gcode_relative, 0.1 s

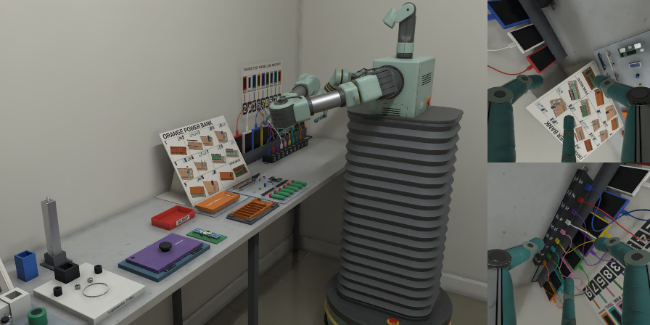R 498 -171 235, 63 1 -77, 77 0 63, 80, tips 0 -47 147, 42 24 147, -41 24 146. L 497 178 243, 64 0 -77, -77 0 -64, 80, tips 0 48 147, 42 -24 147, -42 -24 147. Base. Camera -471 1924 679, 52 -80 -29, -84 -54 0

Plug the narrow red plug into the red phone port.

T1 G91 G1 X-2.2 Y-3.1 Z2.6 A0.0 B0.4 C0.3 S79.8
T2 G91 G1 X-1.6 Y2.1 Z1.1 A0.0 B0.0 C0.0 S79.8
